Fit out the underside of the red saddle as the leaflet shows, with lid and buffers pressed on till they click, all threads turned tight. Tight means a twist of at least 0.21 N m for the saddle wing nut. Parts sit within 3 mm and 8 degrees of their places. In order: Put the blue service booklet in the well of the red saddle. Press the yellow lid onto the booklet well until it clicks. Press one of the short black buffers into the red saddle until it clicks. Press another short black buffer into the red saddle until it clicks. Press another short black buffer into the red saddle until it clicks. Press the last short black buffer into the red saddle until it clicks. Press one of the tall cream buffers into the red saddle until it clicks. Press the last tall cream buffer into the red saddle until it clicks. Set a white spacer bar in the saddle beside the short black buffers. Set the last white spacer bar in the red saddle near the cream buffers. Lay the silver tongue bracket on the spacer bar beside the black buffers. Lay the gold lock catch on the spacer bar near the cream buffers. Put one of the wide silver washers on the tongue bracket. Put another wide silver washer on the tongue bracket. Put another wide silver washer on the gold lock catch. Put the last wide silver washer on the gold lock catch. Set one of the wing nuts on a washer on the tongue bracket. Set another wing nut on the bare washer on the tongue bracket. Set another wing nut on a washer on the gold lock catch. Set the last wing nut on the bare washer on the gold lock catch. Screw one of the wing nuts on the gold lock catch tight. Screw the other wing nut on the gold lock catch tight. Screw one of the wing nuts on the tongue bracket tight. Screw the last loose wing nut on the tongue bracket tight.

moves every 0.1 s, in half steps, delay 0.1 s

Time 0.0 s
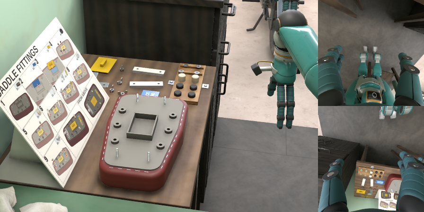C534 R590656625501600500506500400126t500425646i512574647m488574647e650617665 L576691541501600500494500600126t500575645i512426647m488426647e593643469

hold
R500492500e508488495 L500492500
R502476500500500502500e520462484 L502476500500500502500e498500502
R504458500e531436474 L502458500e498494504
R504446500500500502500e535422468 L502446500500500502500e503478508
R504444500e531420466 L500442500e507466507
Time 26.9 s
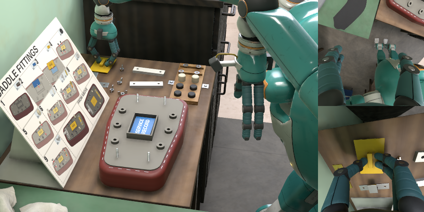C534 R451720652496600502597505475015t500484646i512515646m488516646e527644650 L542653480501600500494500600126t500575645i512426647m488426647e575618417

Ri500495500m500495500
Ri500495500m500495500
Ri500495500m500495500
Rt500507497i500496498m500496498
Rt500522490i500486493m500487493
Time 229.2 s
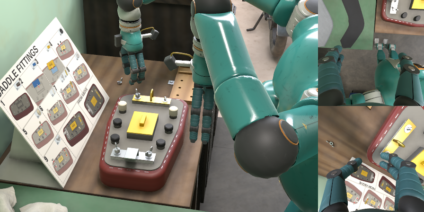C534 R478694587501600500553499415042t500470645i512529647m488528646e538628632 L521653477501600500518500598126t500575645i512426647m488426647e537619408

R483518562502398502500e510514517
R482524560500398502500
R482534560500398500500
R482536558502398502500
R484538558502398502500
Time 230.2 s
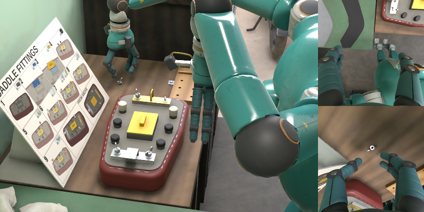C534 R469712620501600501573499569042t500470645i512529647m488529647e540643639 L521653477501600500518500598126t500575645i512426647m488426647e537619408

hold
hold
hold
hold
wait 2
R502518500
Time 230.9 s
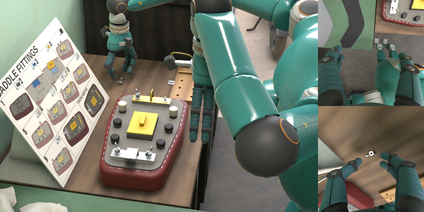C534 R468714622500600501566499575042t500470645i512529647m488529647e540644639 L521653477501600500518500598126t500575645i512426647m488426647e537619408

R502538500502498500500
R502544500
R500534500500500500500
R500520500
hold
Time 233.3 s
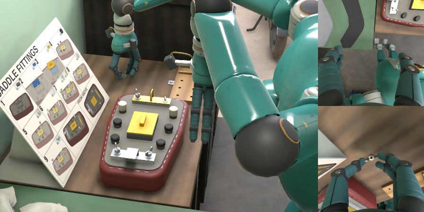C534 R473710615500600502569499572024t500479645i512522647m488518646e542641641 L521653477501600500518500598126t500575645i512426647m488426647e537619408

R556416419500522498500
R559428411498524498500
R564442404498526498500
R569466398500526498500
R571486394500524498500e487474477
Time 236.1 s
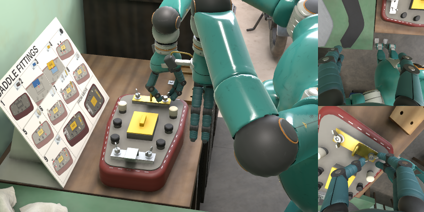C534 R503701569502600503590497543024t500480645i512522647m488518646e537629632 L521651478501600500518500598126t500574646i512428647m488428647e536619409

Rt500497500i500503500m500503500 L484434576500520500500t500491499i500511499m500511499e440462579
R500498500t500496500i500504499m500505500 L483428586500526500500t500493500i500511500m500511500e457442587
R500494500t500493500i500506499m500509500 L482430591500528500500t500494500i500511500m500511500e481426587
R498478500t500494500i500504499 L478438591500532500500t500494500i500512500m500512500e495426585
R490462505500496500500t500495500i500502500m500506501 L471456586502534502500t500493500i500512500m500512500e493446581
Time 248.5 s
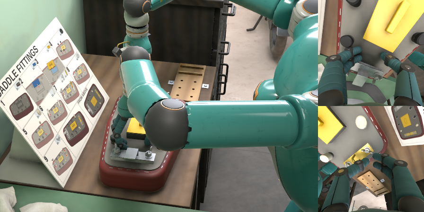C534 R483694578500600501421500562010t500486644i512513645m488513645e535635631 L484706521500600500597500524042t500530646i512471646m488471647e502640449

R497506488502396500500
R496508486500398500500
R494510485500402500500
R497510490500434500500
R498504496500472500500
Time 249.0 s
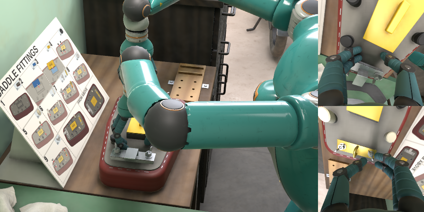C534 R483696574500600501403500475017t500482646i512516647m488516647e533637629 L484706521500600500597500524042t500530646i512471646m488471647e502640449

hold
hold
R498502500 Lm500497501
hold
Lt500504500
hold
hold
Lt500503501
Lm500496502
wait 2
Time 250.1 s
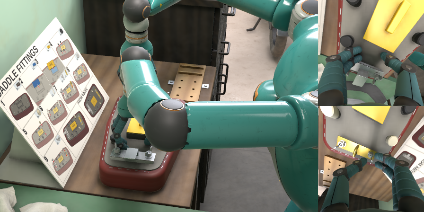C534 R483696574500600501405500470017t500482646i512516647m488516647e533638629 L484706521500600500597500524042t500530645i512471646m488471646e502640449

R500504500 Lt500503502
Li500500501
R498502500
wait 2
R502512500500484498500
R504524502500470498500
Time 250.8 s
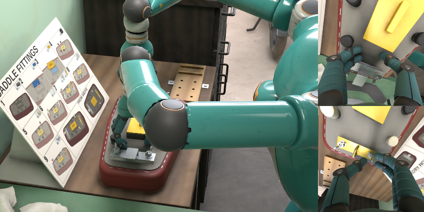C534 R483696574500600501405500470017t500482646i512516647m488516647e533638629 L484706521500600500597500524042t500530646i512471647m488471647e502640449

R502530502500478498500
R498526502500492498500 Lt500504501
R498516500 Li500500499
hold
Lm500496501
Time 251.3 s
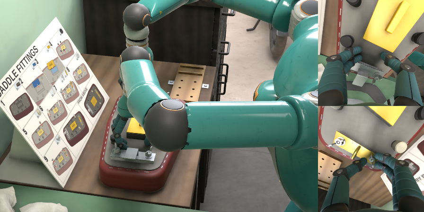C534 R484702574501600501410501456017t500482646i512516647m488516647e533641629 L484706521500600500597500524042t500530646i512471647m488471647e502640449

Lt500504500
Rt500504500i500496500m500496500
Rt500505500i500495500m500495500
Rt500505500i500495500m500495500 Li500500501
Rt500505500i500495500m500495500
Rt500505500i500495500m500499500
Rt500505500i500495500
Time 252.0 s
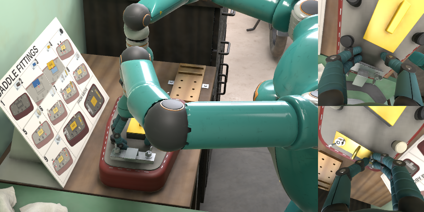C534 R484702574501600501410501456006t500488646i512511647m488512647e533641629 L484706521500600500597500524042t500530645i512471646m488471646e502640449

Rt500501499i500499499m500498499
Rt500514493i500489495m500487495 Lt500503502
Rt500526484i500479489m500477489 Lm500495502
Rt500534476i500472483m500470483
Rt500531479
Ri500473484m500472484
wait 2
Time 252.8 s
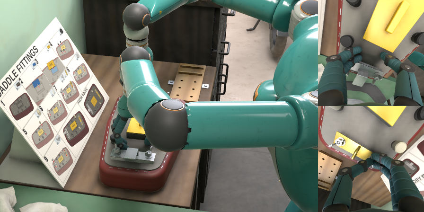C534 R484702574501600501410502456000t500496642i512508646m488510646e533641629 L484706521501600500597499524042t500530646i512471647m488471647e502640449

R498504500500542502500
R498504500500586502500e502488500
R500504498500602500500
R498504498500604500500
R498504498500604502500 Lt500504500
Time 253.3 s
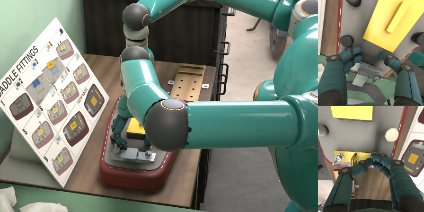C534 R484702573502600501401502513000t500496642i512508646m488510646e533640629 L484706521501600500597499524042t500530646i512471647m488471647e502640449

R498504498500606502500
R498504498500606502500
R498504498500604502500
R498502498500604502500
R498502498500606500500e502490500 Lt500503501
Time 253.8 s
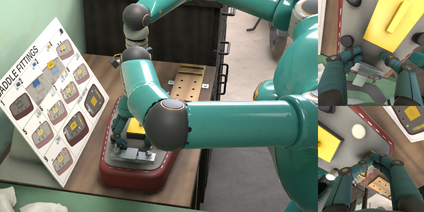C534 R483702573501600500446500584000t500496642i512507646m488510647e533639629 L484706521500600500597500524042t500530645i512471647m488471647e502640449

R498502498500606500500i500475485
R498502498500606500500
R498502500502604500500
R498502500502598500500e500488496
R498502498502564500500i500477486m500470483
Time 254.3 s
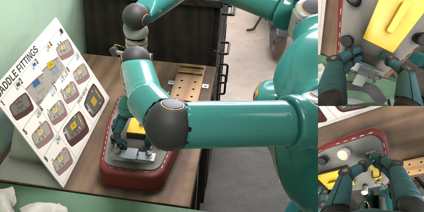C534 R483702573500600500546500589000t500496642i512506646m488512647e533637628 L484706521500600500597500524042t500530645i512471647m488471647e502640449

hold
R498504498i500480488m500467481
hold
Rt500521486i500484491m500475487 Lt500503501
R498502498t500508496i500494497m500491496 Lt500503502
Rt500499500i500501500m500501500 Li500499500
R498500498t500498500i500502500m500502500
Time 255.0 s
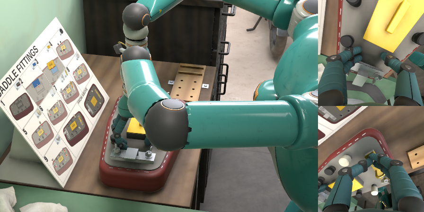C534 R483702573500600500562500579000t500496642i512505645m488513647e533636628 L484706521500600500597500524042t500530645i512471647m488471647e502640449

Rt500496500i500503500m500503500 Lt500503501m500495501
R498498498t500495501i500504500m500503500
R500494498t500482502i500517500m500511499 Li500501500
R504476500t500473503i500523501m500516499
R514456500500496500500t500480502i500518501m500512499
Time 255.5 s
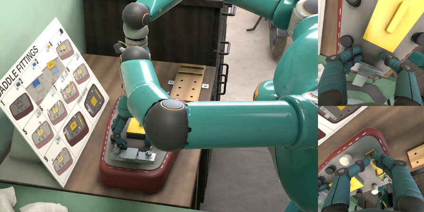C534 R483701573500600501562499579015t500485644i512515645m488520647e533635628 L484706521501600500597499524042t500530646i512471647m488471647e502640449

R542446501500482500500t500490501m500506500
R569450502500470500500
R585480503500462500500
R585512501502462498500
R566530501502472498500e521502526
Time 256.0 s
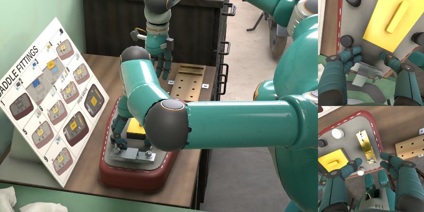C534 R499691573499600501542500591042t500470645i512528646m488529647e540629635 L484706521501600500597499524042t500530646i512471647m488471646e502640449

R544530501500482498500
R522520502
hold
hold
hold
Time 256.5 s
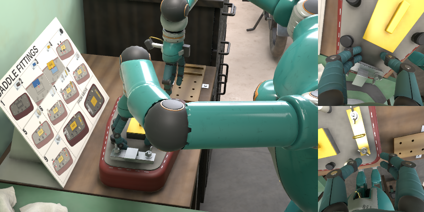C534 R508695574500600501532499595042t500470645i512528646m488529647e543630639 L484706521501600500597499524042t500530646i512471647m488471646e502640449

hold
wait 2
R496514500 Li500502500
R494526503 Lt500503500
R494528503
R492522501 Lm500496501
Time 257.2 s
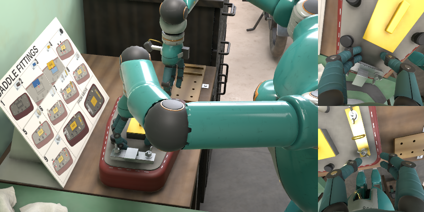C534 R507698574500600501532499595042t500470645i512528646m488529647e542632639 L484706521501600500597499524042t500530646i512471646m488471646e502640449

R488512497 Lm500496502
R484504498
R476500503
R471500509 Lt500502501i500501501
R474502519
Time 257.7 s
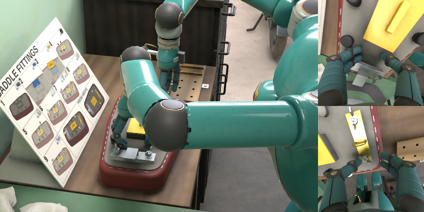C534 R504701574501600501532499595042t500470645i512528646m488529647e541634638 L484706521500600500597500524042t500531645i512472646m488471646e502640449

R483502528 Lm500495502
R496502535t500501500 Lt500502501
R507502531 Li500500501
R519502524
R528502515t500503500
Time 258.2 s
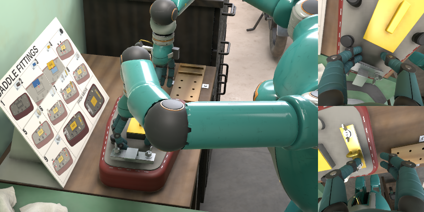C534 R501701580500600501532499595044t500468646i512528646m488529647e544634641 L484706521500600500597500524042t500530645i512472647m488471647e502640449

R530502503t500504500 Li500499500
R529502491 Lt500501501
R522502479e497490494
R515500470
R502500466t500499500
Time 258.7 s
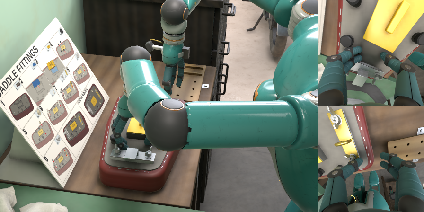C534 R508701580500600501532499595040t500472646i512528646m488529647e547633644 L484706521500600500597500524042t500530645i512471647m488471647e502640449

R488502467 Lm500495501
R475502475t500496500
R468502483
R463500496t500494501
R465500508t500495501 Lt500503501m500496501
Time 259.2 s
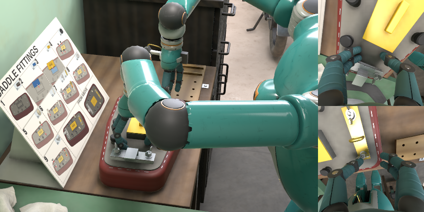C534 R506701574501600501532499595039t500473645i512528646m488529647e542633638 L484706521500600500597500524042t500529646i512471647m488470647e502640449

R472502521t500496501
R481502530t500498500
R494502533
R507502531t500502499
R519502524t500504499
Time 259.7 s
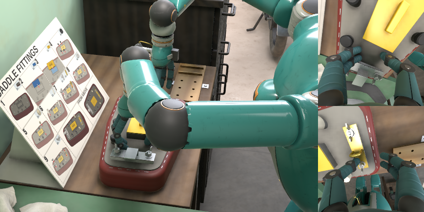C534 R501701579500600501532499595047t500465646i512528646m488529647e543634640 L484706521500600500597500524042t500530646i512471647m488471647e502640449

R526502515t500506499
R530502503t500507499 Lt500503501
R531502491t500507499 Lm500496502
R524502479t500506500
R515502470
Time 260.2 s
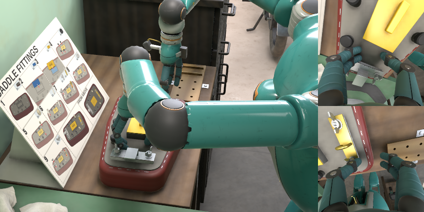C534 R507701582500600501532499595041t500471645i512528646m488529647e547634644 L484706521501600500597499524042t500530646i512471647m488471646e502640449

R502502466
R488500467t500497501
R477500474t500495501
R470502483t500493501e482496480 Lm500497501
R463502496t500492501
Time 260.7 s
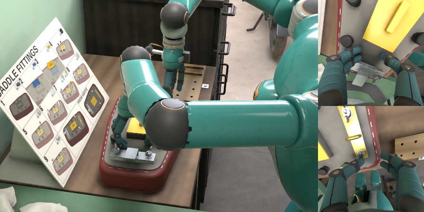C534 R508701574501600501532499595036t500476645i512528646m488529647e542634639 L484706521500600500597500524042t500530646i512471647m488471647e502640449

R463502510t500493501
R470500521t500495501
R481500530 Lt500504500
R496502533
R507502531t500502499
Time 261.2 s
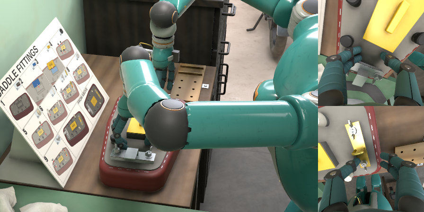C534 R501701577500600501532499595047t500465646i512528646m488529647e542634639 L484706521500600500597500524042t500530645i512471647m488471647e502640449

R519502524t500504499 Lt500503501
R526502515t500505499
R530502503t500507499
R531502491t500507499 Lt500502501
R526502477t500506499 Lm500496502
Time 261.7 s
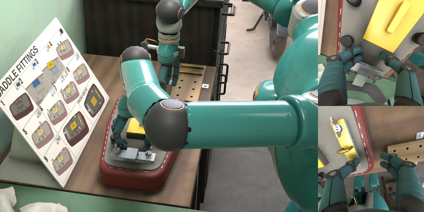C534 R506701582500600501532499595045t500467646i512528646m488529647e547634644 L484706521500600500597500524042t500531645i512472646m488471646e502640449

R515502468
R500502466
R489502469t500498501
R477502474t500496501
R470500483t500494501
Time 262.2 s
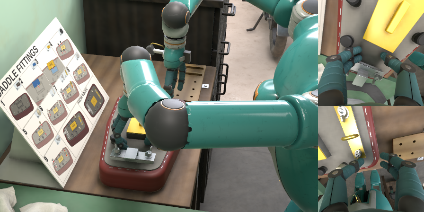C534 R509701576500600501532499595036t500476644i512528646m488529647e543634641 L484706521500600500597500524042t500530645i512471646m488471647e502640449

R465500496t500493501
R465502508t500493501
R470502521t500494501e502496502
R479502530t500497501 Lt500502501
R494502533 Lt500502502
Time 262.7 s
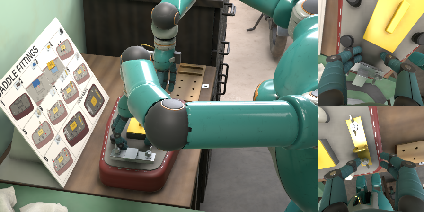C534 R502701575501600501531499595045t500467646i512528646m488529647e541634638 L484706521500600500597500524042t500530645i512471647m488471647e502640449

R507502531t500502500
R519502524t500504500 Li500499500
R526502515t500506499
R530502503t500507499
R531502491t500507499 Li500501500
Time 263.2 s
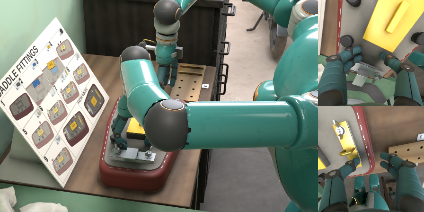C534 R503702582500600501532499595048t500464646i512528646m488529647e546634643 L484706521501600500597499524042t500530646i512471647m488471647e502640449

R524502477t500506499 Lt500503500i500501500
R515502468
R502502466 Lt500503500m500497501
R488500467t500497501
R477500476
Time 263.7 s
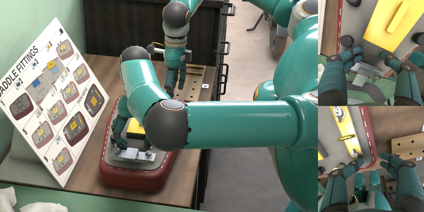C534 R509702577500600501532499595037t500475644i512528646m488529647e545634642 L484706521500600500597500524042t500530645i512471647m488471647e502640449

R470502485t500494501
R466502500t500493501
R467502510t500493501
R477502511t500494501
Li500499500
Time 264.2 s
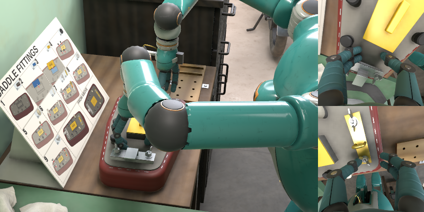C534 R503702574501600501531499595043t500469646i512528646m488529647e541635638 L484706521500600500597500524042t500530645i512471647m488471647e502640449

R496502502t500499500 Lt500502501
Rt500501500
R498500500500498500500t500500499i500496500m500495500
R498486496500482500500t500501500i500488501m500488500
R499472488500464500500i500488501m500488500e499482494
R500474478500438500500t500512498i500495498m500494498e493486487
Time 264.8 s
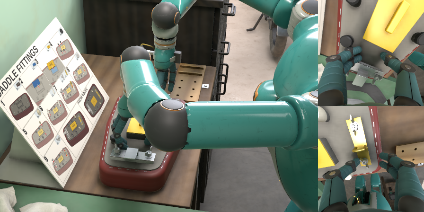C534 R502700575500600501526499596043t500466646i512525647m488525647e541634638 L484706521500600500597500524042t500530645i512471646m488471646e502640449

R501484474500422500500t500527492i500487494m500486494e488494483
R500496482500446498500t500506500i500498500m500498500e491502489
R499500492500480500500t500501502
Rt500498504
Rt500502501
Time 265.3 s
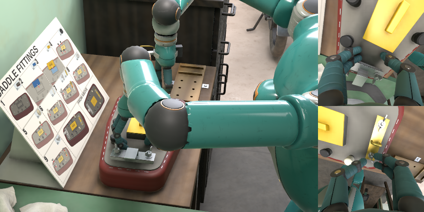C534 R502696570500600501481499598019t500479644i512515646m488515645e539632635 L484706521500600500597500524042t500530645i512471646m488471646e502639449

Rt500504499i500497499m500497499
Rt500502500i500500499m500501500
Ri500501500m500501500 Li500500501
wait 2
R498512498500494498500
R498522498500488498500 Lm500497501
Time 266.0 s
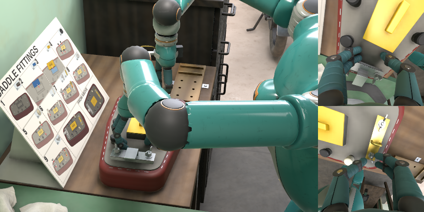C534 R503697570500600501481499598017t500482646i512517647m488516646e539633635 L484706521500600500597500524042t500530645i512471647m488471647e502639449

R498528498500490498500
R500524498
R498516500
R498506500
Li500499500
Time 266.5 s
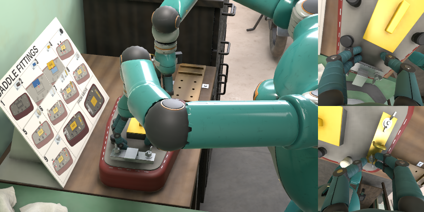C534 R503702570501600501475499597017t500482646i512517647m488517646e538636635 L484706521500600500597500524042t500530645i512471647m488471647e502640449

hold
Rt500504500i500496500m500497500
Rt500505500i500495500m500496500
Rt500505500i500495500m500496500
Rt500505500i500495500m500496500 Lm500498501
Rt500505500i500495500m500496500 Lt500503501
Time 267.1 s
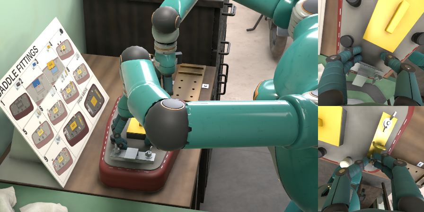C534 R503702570501600501475499597009t500487646i512512647m488513646e538636635 L484706521500600500597500524042t500530645i512471646m488471646e502640449

Rt500505500i500495500m500496500
Rt500501500i500499500m500499500
Rt500514493i500489495m500490496
Rt500526484i500479489m500480490
Rt500534475i500472483m500472484
Rt500530478 Lm500498502
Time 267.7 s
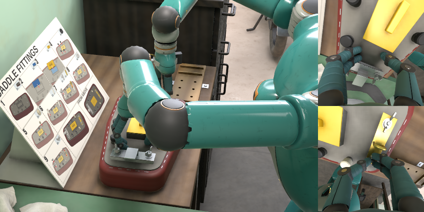C534 R503702570501600501475499597000t500496642i512508647m488510646e538636635 L484706521500600500597500524042t500530645i512471646m488471646e502640449

Rt500527481i500473484
Li500499501
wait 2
R498502500502540500500 Lt500502501m500497501
R496502500502580500500
R496502500502596500500
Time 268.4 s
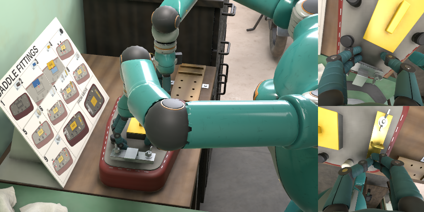C534 R503702570501600500495500600000t500497642i512508646m488510646e538636635 L484706521500600500597500524042t500530646i512471647m488471647e502639449

R496502500502598500500e500488496
R496502500502598500500 Li500500499
R496502500502596500500
R496502500500596500500
R496502500500598500500 Lt500502500
